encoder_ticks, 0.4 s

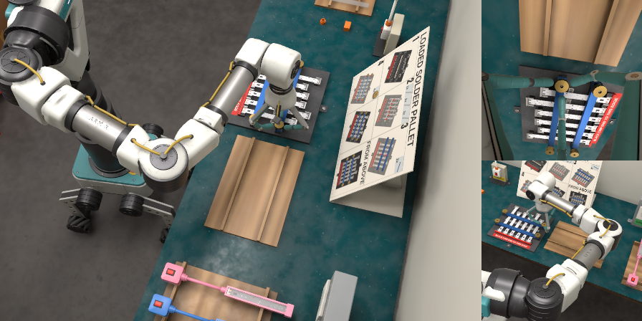R joints 85 27 -85 97 81 -91 -81, 623 -54 19, 0 0 -100, -87 50 -1, 35, tips 0 -23 168, 20 12 168, -21 12 168. Torso joints 283. Base. Camera 674 -793 1253, -10 45 -89, 99 15 -4
3018,2356,1076,3150,2964,1011,1130,35,0,-23,168,20,12,168,-21,12,168,283,0,0,2048

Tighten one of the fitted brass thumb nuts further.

3009,2358,1070,3147,2957,1018,1103,35,0,-23,168,20,12,168,-21,12,168,283,0,0,2048
